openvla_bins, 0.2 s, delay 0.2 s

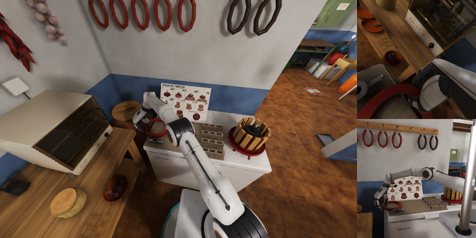R -272 77 979, 17 65 74, -97 25 1, 24, tips 22 38 177, 34 82 178, 9 83 178, -14 57 94, -31 56 84. Base. Head 12 46. Camera 1636, 0 -69 -72

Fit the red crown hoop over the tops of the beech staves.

128 128 128 128 128 128 11 129 144 124 127 120 127 128 124 125 128 128 126 129 128 126 128 128 128 128 128
